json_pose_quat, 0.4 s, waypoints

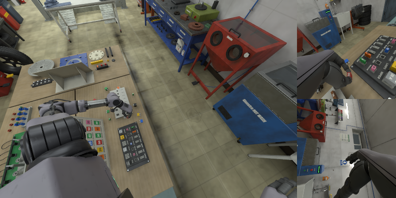R 509 -376 1269, 72 -62 -30, 67 53 52, 96, tips 15 -12 123, 26 105 124, 5 106 125, -16 106 122, -40 102 103. L 241 387 940, -28 -16 -95, -76 64 12, 1, tips 14 -35 124, 21 -57 126, 5 -45 63, -12 -43 56, -28 -41 51. Base. Camera 201 51 1763, 31 38 -87, 78 -63 0
{"right": {"position": [0.509, -0.376, 1.269], "rotation": [0.589, 0.482, 0.647, -0.041], "gripper": 0.096, "thumb": [0.015, -0.012, 0.123], "index": [0.026, 0.105, 0.124], "middle": [0.005, 0.106, 0.125], "ring": [-0.016, 0.106, 0.122], "little": [-0.040, 0.102, 0.103]}, "left": {"position": [0.241, 0.387, 0.940], "rotation": [0.162, 0.424, -0.891, 0.012], "gripper": 0.001, "thumb": [0.014, -0.035, 0.124], "index": [0.021, -0.057, 0.126], "middle": [0.005, -0.045, 0.063], "ring": [-0.012, -0.043, 0.056], "little": [-0.028, -0.041, 0.051]}, "base": [0.000, 0.000, 0.000]}

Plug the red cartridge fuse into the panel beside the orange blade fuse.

{"left": {"position": [0.200, 0.318, 0.949], "rotation": [0.164, 0.212, -0.963, -0.023], "gripper": 0.000, "thumb": [0.018, -0.052, 0.118], "index": [0.020, -0.040, 0.119]}}
